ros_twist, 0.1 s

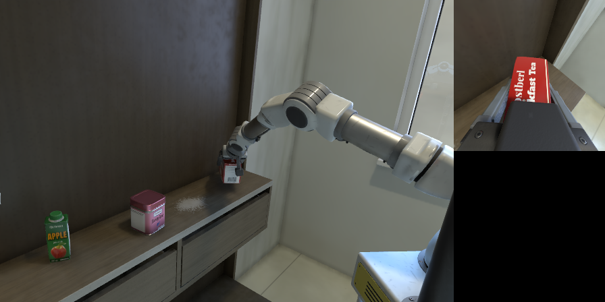R 743 328 82, 77 1 -64, 1 -100 0, 65. Camera -419 518 543, 93 -14 -33, -13 -99 7

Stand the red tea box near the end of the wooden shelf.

twist: {linear: {x: -0.051, y: 0.059, z: 0.007}, angular: {x: 0.00, y: -0.05, z: 0.78}}
gripper: {position: 0.060}
